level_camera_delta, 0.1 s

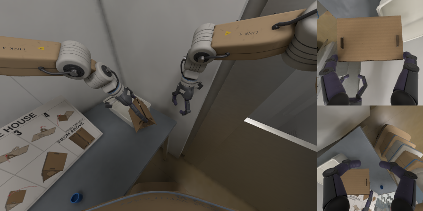R 95 390 343, -13 99 -5, 35 0 -94, 40, tips 0 -29 130, 0 28 130. L -94 391 350, 42 88 20, -43 0 90, 126, tips 0 86 139, 0 -85 140. Base. Camera 607, 0 73 68, 100 0 0

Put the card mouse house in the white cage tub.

R500500500500500500501t500500501i500500500 L464501542500483500500t500498502i500504502 B500500500
